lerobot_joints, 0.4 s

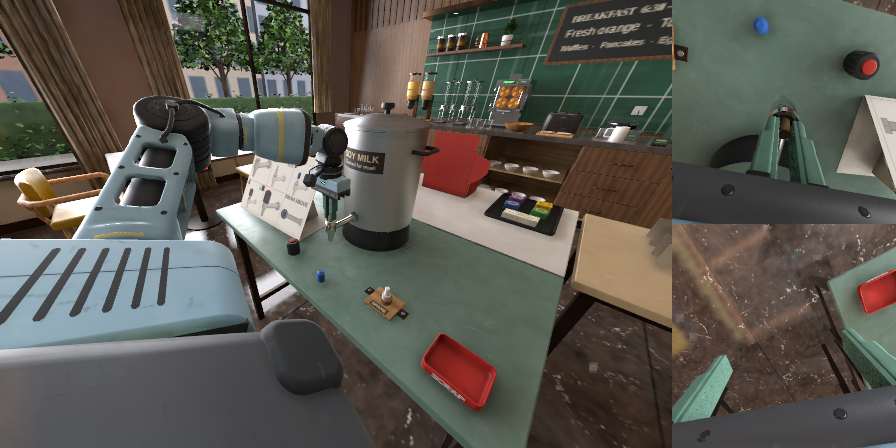R joints 154 27 -83 93 -59 109 -108, 448 -113 355, 0 0 -100, 0 100 0, 110. L joints 12 115 9 85 114 -80 13, 459 584 161, 0 1 -100, -23 97 1, 12. Torso joints 331. Camera 184 78 475, 43 74 -51, 86 -50 0
{"right_j1.pos": 154.4, "right_j2.pos": 27.2, "right_j3.pos": -83.3, "right_j4.pos": 92.7, "right_j5.pos": -58.9, "right_j6.pos": 108.5, "right_j7.pos": -107.6, "right_grip.pos": 100, "left_j1.pos": 12.2, "left_j2.pos": 115.0, "left_j3.pos": 9.1, "left_j4.pos": 85.1, "left_j5.pos": 114.2, "left_j6.pos": -80.2, "left_j7.pos": 12.8, "left_grip.pos": 11, "t1.pos": 330.6}

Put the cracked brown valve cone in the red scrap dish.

{"right_j1.pos": 154.4, "right_j2.pos": 27.3, "right_j3.pos": -83.3, "right_j4.pos": 92.8, "right_j5.pos": -58.9, "right_j6.pos": 108.5, "right_j7.pos": -107.5, "right_grip.pos": 100, "left_j1.pos": 13.6, "left_j2.pos": 115.8, "left_j3.pos": 9.6, "left_j4.pos": 84.4, "left_j5.pos": 115.0, "left_j6.pos": -82.3, "left_j7.pos": 12.5, "left_grip.pos": 0, "t1.pos": 330.6}
